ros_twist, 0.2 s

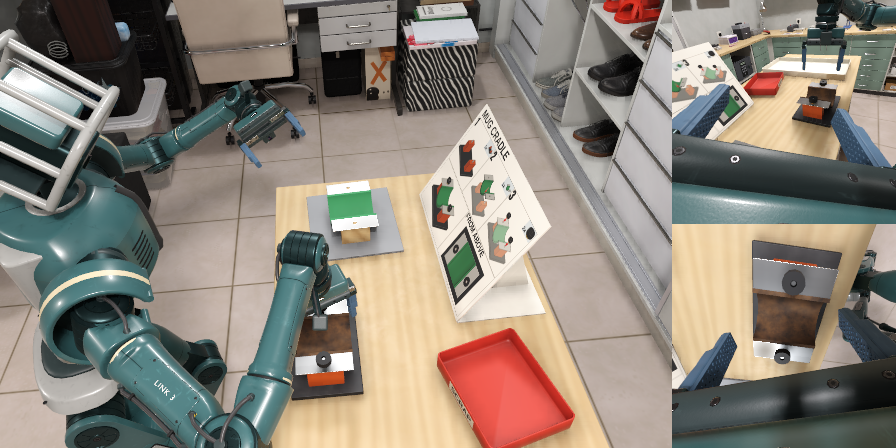R 388 -290 159, 8 6 -100, -100 1 -8, 110. L 467 124 264, 11 -99 -7, -94 -8 -33, 110. Base. Camera 207 -893 997, 25 68 -69, 91 -41 -6

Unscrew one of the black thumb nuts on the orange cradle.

right_twist: {linear: {x: -0.030, y: -0.043, z: -0.034}, angular: {x: -0.12, y: 0.23, z: -0.48}}
right_gripper: {position: 0.110}
left_twist: {linear: {x: 0.000, y: 0.000, z: 0.000}, angular: {x: 0.00, y: 0.00, z: 0.00}}
left_gripper: {position: 0.110}
cmd_vel: {linear: {x: 0.000, y: 0.000}, angular: {z: 0.00}}
